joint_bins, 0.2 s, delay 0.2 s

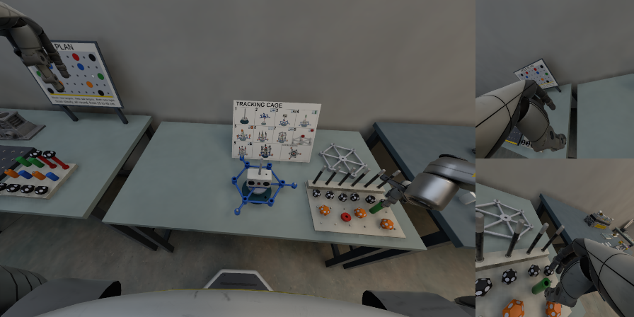R joints 13 95 -42 112 -140 61 -80, 435 -567 891, 0 0 -100, 60 -80 0, 37, tips 14 24 134, 25 78 135, 7 77 135, -11 44 72. L joints 89 104 -60 134 84 -91 81, 503 417 1313, 0 0 -100, -87 -49 0, 35, tips 13 -16 134, 16 -87 136, 7 -47 80, -11 -43 71. Torso joints 791. Base. Camera 130 1 1485, 64 2 -77, 3 -100 0

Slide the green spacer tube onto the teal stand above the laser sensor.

128 128 128 128 129 128 128 92 128 128 128 128 128 128 128 128 128 128 128 128 128 128 128 128 128 128 128 86 128 128 128 128 128 128 128 128 128 128 128 128 128 128 128 128
